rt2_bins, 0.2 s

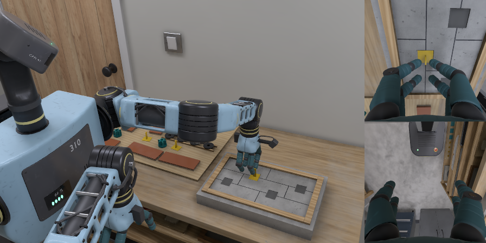R 284 -21 212, 0 0 -100, 0 100 0, 112, tips 19 -66 131, 19 66 131, -19 66 131, -19 -66 131. L 381 496 75, 2 -2 -100, 0 -100 2, 14, tips 19 15 131, 19 -15 131, -19 -15 131, -19 15 131. Base. Camera 676 -406 832, -44 73 -52, 88 47 -7

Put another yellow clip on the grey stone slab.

0 128 128 128 128 128 128 0 128 128 128 128 128 128 128 128 128 128 128 128 127 128 144 128 128 128 224 128 128 128 128 128 128 128 128 128 128 128 128 128 128 128
